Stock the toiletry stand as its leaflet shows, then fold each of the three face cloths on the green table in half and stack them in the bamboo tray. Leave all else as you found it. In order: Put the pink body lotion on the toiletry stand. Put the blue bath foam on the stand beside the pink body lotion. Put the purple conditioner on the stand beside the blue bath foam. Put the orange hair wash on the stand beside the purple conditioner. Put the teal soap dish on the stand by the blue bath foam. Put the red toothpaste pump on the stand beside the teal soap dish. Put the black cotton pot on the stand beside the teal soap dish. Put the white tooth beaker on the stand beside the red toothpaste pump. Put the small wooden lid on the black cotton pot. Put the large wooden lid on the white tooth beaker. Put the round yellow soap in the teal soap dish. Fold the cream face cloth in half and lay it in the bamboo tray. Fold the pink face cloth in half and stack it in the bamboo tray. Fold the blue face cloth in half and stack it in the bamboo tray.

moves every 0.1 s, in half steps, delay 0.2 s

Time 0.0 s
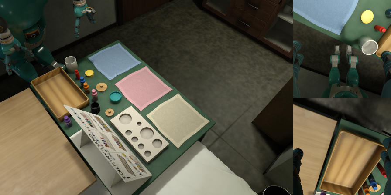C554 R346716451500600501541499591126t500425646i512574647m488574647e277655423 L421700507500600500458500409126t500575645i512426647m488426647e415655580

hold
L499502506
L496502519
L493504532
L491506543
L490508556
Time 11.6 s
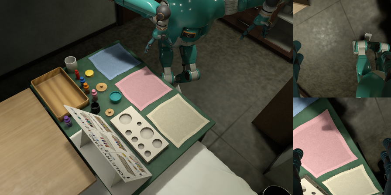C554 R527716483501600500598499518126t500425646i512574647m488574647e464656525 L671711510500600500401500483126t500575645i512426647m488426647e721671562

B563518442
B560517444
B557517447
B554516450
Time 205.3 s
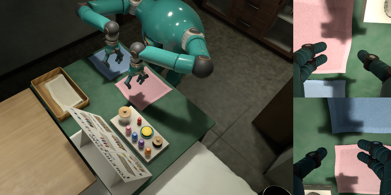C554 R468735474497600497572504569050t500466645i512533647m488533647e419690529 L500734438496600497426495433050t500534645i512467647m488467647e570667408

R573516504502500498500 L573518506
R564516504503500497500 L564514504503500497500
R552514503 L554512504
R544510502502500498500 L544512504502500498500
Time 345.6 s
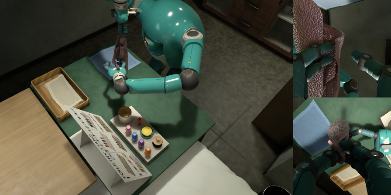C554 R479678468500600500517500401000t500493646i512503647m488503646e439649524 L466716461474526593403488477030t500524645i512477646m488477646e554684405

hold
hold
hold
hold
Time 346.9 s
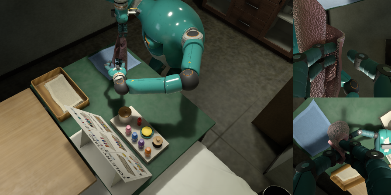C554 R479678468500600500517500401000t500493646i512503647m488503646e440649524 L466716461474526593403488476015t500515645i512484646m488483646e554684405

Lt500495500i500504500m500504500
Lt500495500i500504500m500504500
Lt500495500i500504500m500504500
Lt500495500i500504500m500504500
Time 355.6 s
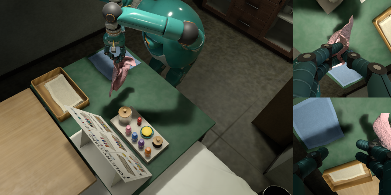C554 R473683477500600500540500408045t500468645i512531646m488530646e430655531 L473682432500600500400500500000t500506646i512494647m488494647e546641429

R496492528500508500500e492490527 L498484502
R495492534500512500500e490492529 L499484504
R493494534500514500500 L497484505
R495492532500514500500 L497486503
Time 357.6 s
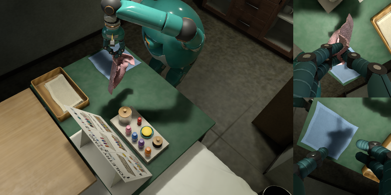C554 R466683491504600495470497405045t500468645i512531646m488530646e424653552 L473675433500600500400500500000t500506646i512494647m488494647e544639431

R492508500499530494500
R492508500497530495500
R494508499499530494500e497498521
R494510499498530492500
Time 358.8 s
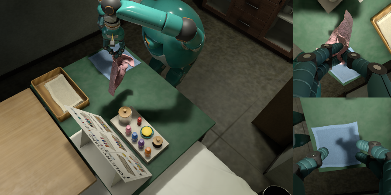C554 R461688490514598486417504444045t500468645i512531646m488530646e420656562 L473675433500600500400500500000t500506646i512494647m488494647e544639431

R491512498499532488500e497504523
R491512496499532486500e495508522
R491512496497532486500e495510522
R491512496499532486500e495510522
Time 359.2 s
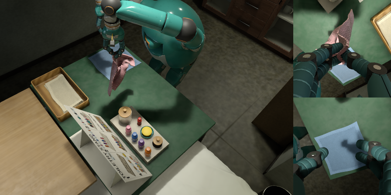C554 R460691490518597481407511465045t500468645i512531646m488530646e419657567 L473675433500600500400500500000t500506646i512494647m488494647e544639432

R491512496498532484500e495510522
R493512495498530484500
R491512496498528484500
R491512496501526485500
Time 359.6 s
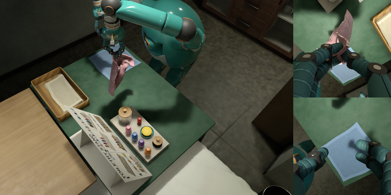C554 R458693488524594475403521488045t500468645i512531646m488530646e418659571 L473675433500600500400500500000t500506646i512494647m488494647e544639431

R491512496501526485500
R493510497501524485500
R495510497501520487500
R495508497500518490500
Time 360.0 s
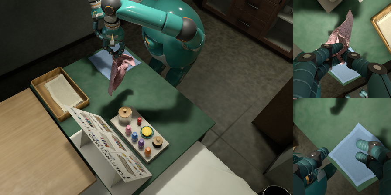C554 R456696487529591470406532507045t500468645i512531646m488530646e417661575 L473675433500600500400500500000t500506646i512494647m488494647e544639431

R495506497500514492500
R496504499500510492500
R498504498501508494500
hold
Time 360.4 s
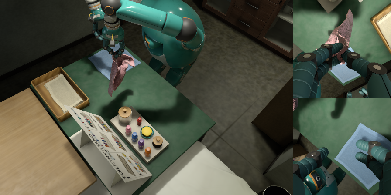C554 R455697487532589467410539518045t500468645i512531646m488530646e417663577 L473675433500600500400500500000t500506646i512494647m488494647e544639431

hold
hold
hold
hold
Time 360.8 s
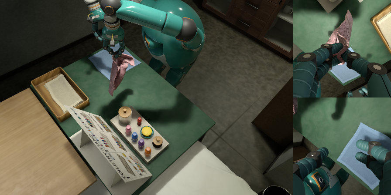C554 R455698487533588466411541521045t500468645i512531646m488530646e417663577 L473675433500600500400500500000t500506646i512494647m488494647e544639431

hold
hold
hold
hold
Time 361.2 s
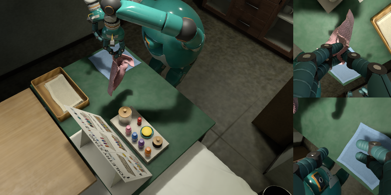C554 R455698487532588466411541521045t500468645i512531646m488530646e417663577 L473675433500600500400500500000t500506646i512494647m488494647e544639431

hold
hold
hold
hold
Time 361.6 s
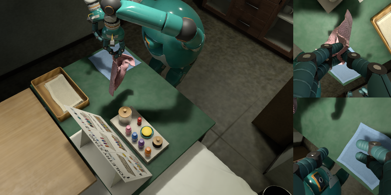C554 R455698487532588466411541521045t500468645i512531646m488530646e417663577 L473675433500600500400500500000t500506646i512494647m488494647e544639431

hold
hold
hold
hold
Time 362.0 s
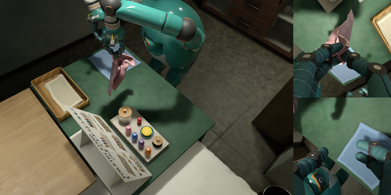C554 R455698487532588466411541521045t500468645i512531646m488530646e417663577 L473675433500600500400500500000t500506646i512494647m488494647e544639431

hold
hold
hold
hold
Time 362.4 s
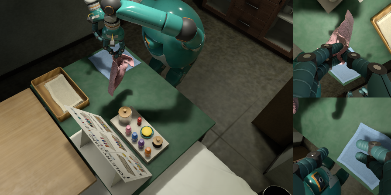C554 R455698487532588466411541521045t500468645i512531646m488530646e417663577 L473675433500600500400500500000t500506646i512494647m488494647e544639431

hold
hold
hold
hold
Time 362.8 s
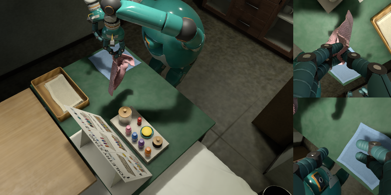C554 R455698487532588466411541521045t500468645i512531646m488530646e417663577 L473675433500600500400500500000t500506646i512494647m488494647e544639431

hold
hold
hold
hold
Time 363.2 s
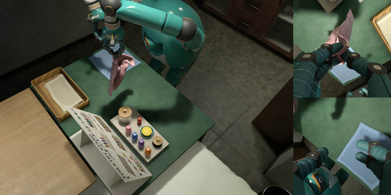C554 R455698487532588466411541521045t500468645i512531646m488530646e417663577 L473675433500600500400500500000t500506646i512494647m488494647e544639431

hold
hold
hold
hold
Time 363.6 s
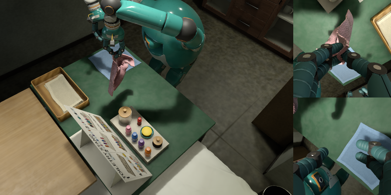C554 R455698487532588466411541521045t500468645i512531646m488530646e417663577 L473675433500600500400500500000t500506646i512494647m488494647e544639431

hold
hold
hold
hold
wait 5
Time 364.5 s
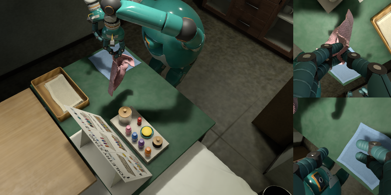C554 R455698487532588466411541521045t500468645i512531646m488530646e417663577 L473675433500600500400500500000t500506646i512494647m488494647e544639431

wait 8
R500500500498500500500t500505500i500495500m500495500 L500500500500502500500
R500500498 L500500500500504500500
R497502497498498498500i500495500 L500500500500508500500
R497504497495496497500t500505499i500496499m500496499 L500500500500512500500
R497504495493494497500t500501500i500499500m500499500 L500500500500516500500
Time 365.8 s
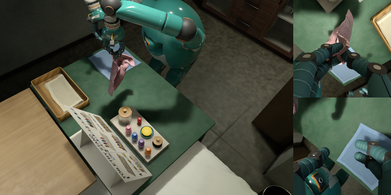C554 R455698486532588465411541520037t500472645i512527646m488526646e417663577 L473675433500600500400500502000t500506646i512494647m488494647e544639431

R499504494493494497500 L500500500500520500500
R498506492491494498500 L500500500500522500500
R496506491489494496500 L500500500500524500500
R496508491489492496500 L500498500500528500500
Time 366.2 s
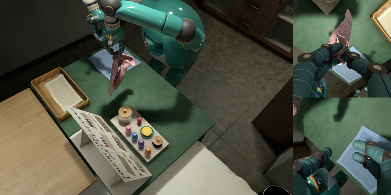C554 R455699485536586463411544515033t500474645i512525646m488525646e416665578 L472675433500600500401500515000t500506646i512494647m488494647e544640431

R495508489487492497500 L502500500500530500500
R495508489485490497500 L502500498500532500500
R495508489485490495500 L502500500500534500500
R495510487485490495500 L500500500500534500500
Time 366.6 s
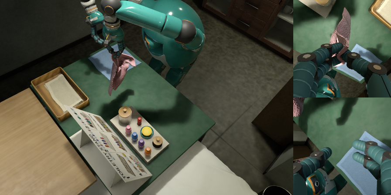C554 R454700483540581457412547505034t500474645i512525646m488525646e415668580 L473675433500600500406500535000t500506646i512494647m488494647e544641430

R494510485483490496500 L500500500500534498500
R494512485483490496500e498510511 L500500500500534500500
R493512485481490496500 L500500500500536500500e500500500
R494510485481490496500 L502500500500536500500
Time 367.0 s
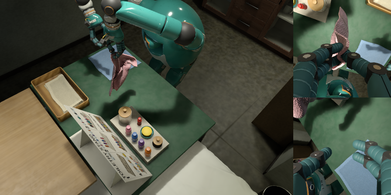C554 R453702480546574451413549493034t500474645i512525646m488525646e414671582 L473675433500600500418500558000t500505646i512494647m488494647e543642429

R494512485481490496500 L500498500500534500500
R494512485479490497500 L500500498500534500500
R492512483479490497500 L500500500500532500500
R492512483479490497500 L502500500500530500500
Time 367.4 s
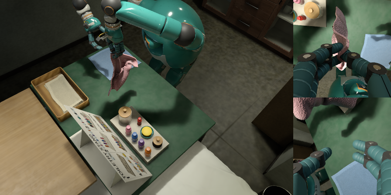C554 R452704476552565445416550479034t500474645i512525646m488525646e414675583 L473675433500600500436500577000t500505646i512494647m488494647e543643428

R494514483477490497500 L500500500500530500500
R494514485477492497500 L500500498500530500500
R494512485477492497500 L500500500500528500500
R494512483479492497500 L500500500500530500500
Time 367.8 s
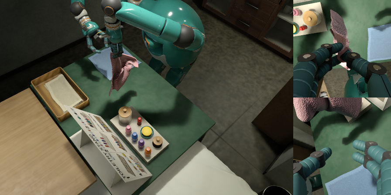C554 R451707472558554439419547465034t500474645i512525646m488525646e412681583 L473675433500600500455500589000t500505646i512494647m488494647e543644427

R496512482479492499500 L500500500500532500500
R494512483477494499500 L500500500500532500500
R494512485479494499500 L502500500498534500500
R495512487479494499500 L502500500498534500500e502500500
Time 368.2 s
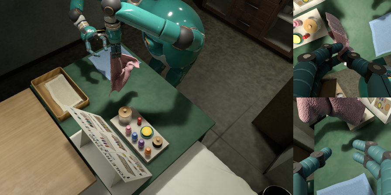C554 R450709469562543435422541453034t500474645i512525646m488525646e411687582 L473675433500600500477500597000t500505646i512494647m488494647e542645426

R495512487479496499500 L500500500500534500500
R497512486481496498500 L500500500500534500500
R497508486481496498500 L500500500500536500500
R497508486483496498500 L502500500500534500500
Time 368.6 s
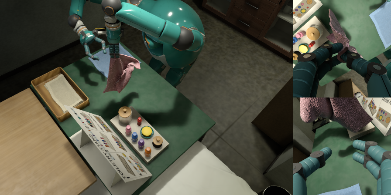C554 R449711466565532431424534444034t500474645i512525646m488525646e410694581 L473675433500600500502500600000t500505646i512494647m488494647e542646426

R495510489484498500500 L500500500500532500500
R496510491485498499500 L500500500500532500500
R496508491485498499500 L500500500500530498500
R498506490487498499500 L500500500500528500500
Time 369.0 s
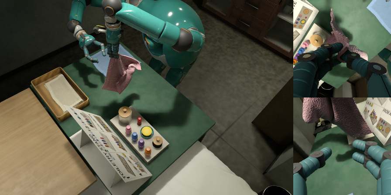C554 R448713463567523429426527439034t500474645i512525646m488525646e410701579 L473675432500600500527500596000t500505646i512494647m488494647e542647425

R498506492490500500500 L500500500500526500500i500519490
R499504494492500500500 L502500498500522500500
R499504496494498499500 L500500500500520500500e500498502
R499502496496498499500 L500500500500518500500
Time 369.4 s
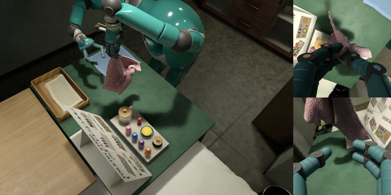C554 R447714461568516428427522436034t500474645i512525646m488525646e410706578 L473675432500600500546500589000t500505646i512494647m488494647e541648425

R500502498 L500500500500514500500
L500500500500510500500
hold
L500500500500502500500
